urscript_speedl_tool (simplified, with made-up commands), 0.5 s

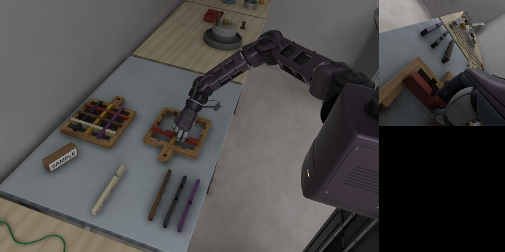R 52 769 785, -22 98 2, -35 -6 -93, 7, tips 13 29 105, 21 48 106, 5 49 105, -8 33 50, -17 31 48. Base. Camera 1653, 7 67 74, 99 -10 0

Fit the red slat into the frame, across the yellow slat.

speedl(in_tool([0.002, -0.001, 0.019, 0.00, 0.00, 0.00]), a=5)
rq_move(255)
set_thumb([0.000, 0.000, 0.000])
set_index([0.000, 0.000, 0.000])
set_middle([0.000, 0.000, 0.000])
set_ring([0.000, 0.000, 0.000])
set_little([0.000, 0.000, 0.000])
set_base([0.000, 0.000, 0.000])
